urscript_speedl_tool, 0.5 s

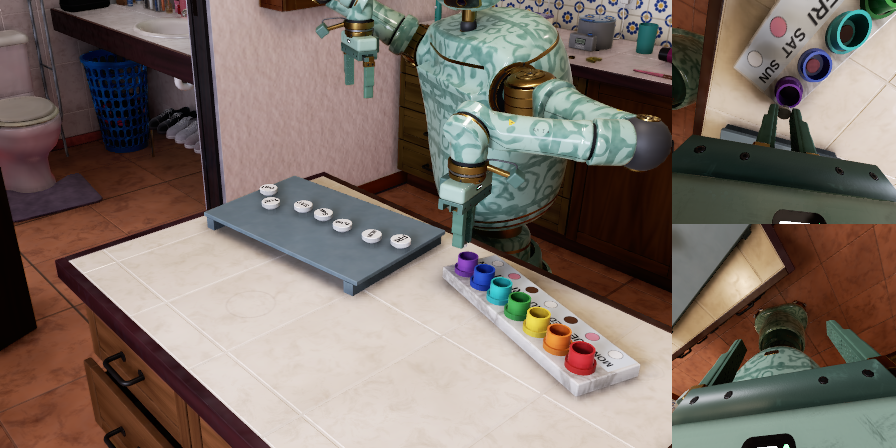R 49 477 1692, 0 100 0, -34 0 94, 110. L 222 614 1176, 0 100 1, -60 1 -80, 18. Base. Camera 701, 0 44 90, 100 1 0

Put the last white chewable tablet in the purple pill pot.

speedl(in_tool([0.000, 0.000, 0.000, 0.00, 0.00, 0.00]), a=5) # right
rq_move(0) # right
speedl(in_tool([0.027, 0.005, 0.033, 0.00, 0.00, 0.00]), a=5) # left
rq_move(219) # left
set_base([0.000, 0.000, 0.000])
